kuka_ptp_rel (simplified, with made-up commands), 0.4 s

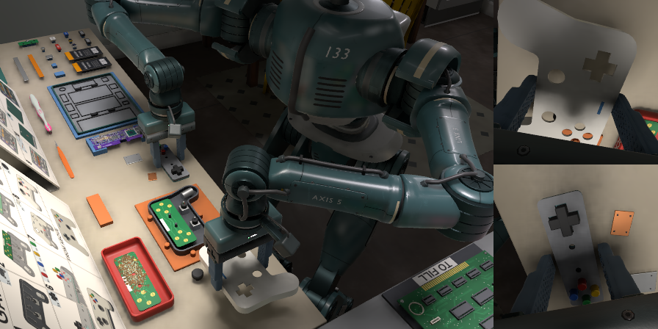R joints 95 60 -101 135 -93 84 5, 316 -204 18, 0 0 -100, 94 -34 0, 47. L joints 92 34 -87 93 92 -93 -50, 490 138 72, 1 0 -100, 94 -33 1, 77. Torso joints 244. Base. Camera 907 441 725, -62 -45 -64, -62 78 5

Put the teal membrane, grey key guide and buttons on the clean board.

R: PTP_REL {A1 -0.47, A2 -0.03, A3 -0.29, A4 -0.09, A5 -0.64, A6 -0.32, A7 -0.23}
L: GRIP(67.4)
